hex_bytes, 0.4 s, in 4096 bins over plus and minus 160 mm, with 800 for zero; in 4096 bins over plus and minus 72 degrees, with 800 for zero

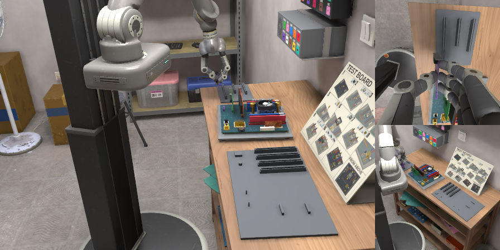R 91 595 1611, 13 99 0, 99 -13 -2, 0, tips 0 -10 174, 30 9 177, 0 9 177, -30 9 177. Base. Camera 717, -3 46 89, 100 7 0

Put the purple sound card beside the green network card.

3AD8477A27F67FC82DFF1800800800800800800800800800800800800800800800
